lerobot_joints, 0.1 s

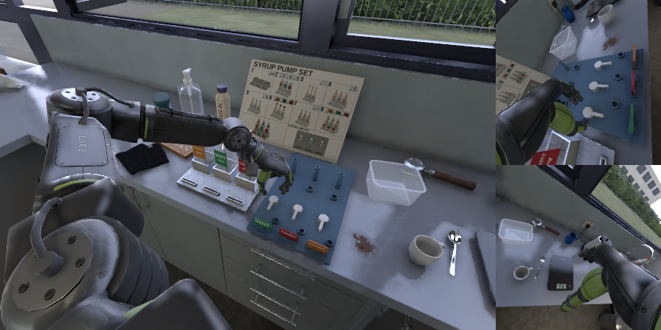R joints 98 23 -62 80 -119 99 -132, 585 -108 372, 0 0 -100, 100 0 0, 96, tips 15 -12 123, 21 106 124, 4 106 125, -13 107 122, -28 104 102. L joints 102 80 -122 104 94 -33 -11, 455 374 65, -1 0 -100, -87 49 0, 38, tips 15 -20 124, 24 -74 125, 6 -74 126, -10 -40 66, -21 -39 59. Torso joints 451. Base. Head 48 41. Camera 80 65 578, 50 56 -66, 74 -67 0
{"right_j1.pos": 98.4, "right_j2.pos": 23.1, "right_j3.pos": -61.9, "right_j4.pos": 79.8, "right_j5.pos": -119.0, "right_j6.pos": 99.5, "right_j7.pos": -132.4, "right_grip.pos": 100, "right_thumb_x.pos": 14.9, "right_thumb_y.pos": -12.0, "right_thumb_z.pos": 123.1, "right_index_x.pos": 21.1, "right_index_y.pos": 105.6, "right_index_z.pos": 124.2, "right_middle_x.pos": 4.0, "right_middle_y.pos": 106.3, "right_middle_z.pos": 125.3, "right_ring_x.pos": -12.5, "right_ring_y.pos": 106.7, "right_ring_z.pos": 121.6, "right_little_x.pos": -28.1, "right_little_y.pos": 104.4, "right_little_z.pos": 102.2, "left_j1.pos": 102.3, "left_j2.pos": 80.4, "left_j3.pos": -122.2, "left_j4.pos": 104.0, "left_j5.pos": 93.9, "left_j6.pos": -33.5, "left_j7.pos": -10.6, "left_grip.pos": 40, "left_thumb_x.pos": 14.9, "left_thumb_y.pos": -20.5, "left_thumb_z.pos": 124.4, "left_index_x.pos": 23.6, "left_index_y.pos": -73.6, "left_index_z.pos": 125.0, "left_middle_x.pos": 6.3, "left_middle_y.pos": -73.5, "left_middle_z.pos": 125.5, "left_ring_x.pos": -9.6, "left_ring_y.pos": -40.2, "left_ring_z.pos": 66.2, "left_little_x.pos": -21.0, "left_little_y.pos": -39.0, "left_little_z.pos": 59.2, "t1.pos": 450.8, "forward.pos": 0.0, "left.pos": 0.0, "turn_left.pos": 0.0, "pan.pos": 48.1, "tilt.pos": 40.8}

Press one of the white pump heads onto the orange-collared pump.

{"right_j1.pos": 98.4, "right_j2.pos": 23.1, "right_j3.pos": -61.9, "right_j4.pos": 79.6, "right_j5.pos": -118.9, "right_j6.pos": 99.6, "right_j7.pos": -132.4, "right_grip.pos": 100, "right_thumb_x.pos": 14.9, "right_thumb_y.pos": -12.0, "right_thumb_z.pos": 123.1, "right_index_x.pos": 21.1, "right_index_y.pos": 105.6, "right_index_z.pos": 124.3, "right_middle_x.pos": 3.9, "right_middle_y.pos": 106.3, "right_middle_z.pos": 125.3, "right_ring_x.pos": -12.6, "right_ring_y.pos": 106.7, "right_ring_z.pos": 121.6, "right_little_x.pos": -28.2, "right_little_y.pos": 104.3, "right_little_z.pos": 102.2, "left_j1.pos": 103.1, "left_j2.pos": 80.5, "left_j3.pos": -123.0, "left_j4.pos": 103.9, "left_j5.pos": 94.5, "left_j6.pos": -33.5, "left_j7.pos": -11.2, "left_grip.pos": 40, "left_thumb_x.pos": 15.1, "left_thumb_y.pos": -20.7, "left_thumb_z.pos": 124.1, "left_index_x.pos": 23.6, "left_index_y.pos": -73.7, "left_index_z.pos": 124.9, "left_middle_x.pos": 6.3, "left_middle_y.pos": -73.1, "left_middle_z.pos": 125.1, "left_ring_x.pos": -9.7, "left_ring_y.pos": -40.3, "left_ring_z.pos": 66.4, "left_little_x.pos": -20.9, "left_little_y.pos": -39.6, "left_little_z.pos": 58.4, "t1.pos": 449.9, "forward.pos": -0.2, "left.pos": 0.1, "turn_left.pos": 0.0, "pan.pos": 48.1, "tilt.pos": 40.8}
